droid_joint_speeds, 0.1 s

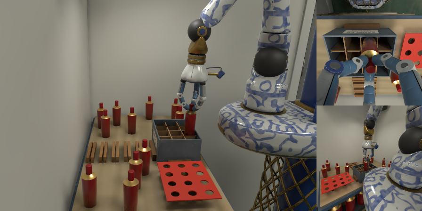R joints -52 4 -49 141 5 35 -61, 334 18 202, 1 0 -100, 51 86 1, 10, tips 0 -11 146, 12 7 146, -13 7 146. Torso joints 579. Base. Camera 583 880 485, -14 -94 -31, -99 14 4

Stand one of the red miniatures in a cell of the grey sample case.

[0.66, 0.65, 0.60, 0.15, 1.17, -0.60, -1.11, 1.00, 0.000, 0.000, 0.000, 0.000, 0.000, 0.000, 0.000, 0.000, 0.000, 0.001, 0.000, 0.000, 0.00]
